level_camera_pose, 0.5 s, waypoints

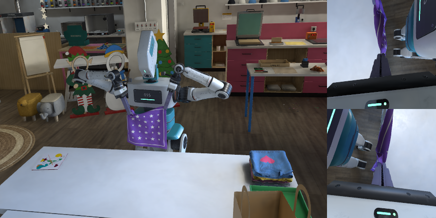R -249 705 1818, 32 94 -15, -17 -10 -98, 3. L -14 662 1779, -35 94 -4, 16 10 98, 2. Base. Camera 1725, -1 35 94, 100 4 0
R438676705532594485483490402003 L497666695465594496516510598002 B500500500

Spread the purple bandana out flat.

R437682699533594488483493402004 L495673687465594499516507598000
